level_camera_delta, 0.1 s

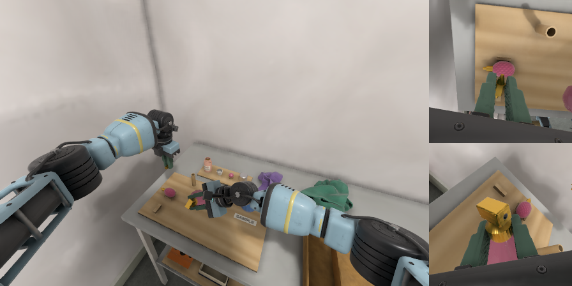R -78 530 393, -81 54 24, -22 -66 72, 29. L -194 488 550, -1 100 0, 84 1 -54, 13. Base. Camera 649, 0 57 82, 100 0 0

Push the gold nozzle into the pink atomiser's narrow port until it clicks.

R500503495466515522491 L500500500500500500487 B500500500
